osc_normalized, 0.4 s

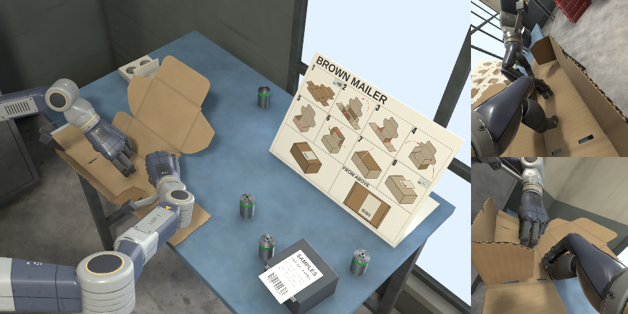R 606 -80 839, 18 53 -83, 37 74 56, 0, tips 15 41 123, 24 49 125, 6 49 125, -10 41 60, -22 41 55. L 565 17 818, 27 -3 -96, -7 100 -5, 46, tips 12 -19 123, 23 -80 125, 6 -80 125, -10 -41 64, -22 -39 58. Base. Camera 185 -862 1864, 45 49 -75, 74 -67 0

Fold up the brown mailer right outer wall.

[0.050, -0.258, 0.032, 0.109, 0.354, -0.078, 1.00, 0.000, 0.000, 0.000, 0.000, 0.000, 0.000, 0.000, 0.000, 0.000, 0.000, 0.000, 0.000, 0.000, 0.000, 0.000, 0.000, 0.000, 0.000, 0.000, 0.000, 0.000, -0.05, 0.000, 0.000, 0.000, 0.000, 0.000, 0.000, 0.000, 0.000, 0.000, 0.000, 0.000, 0.000, 0.000, 0.000, 0.000, 0.000, 0.000, 0.000]
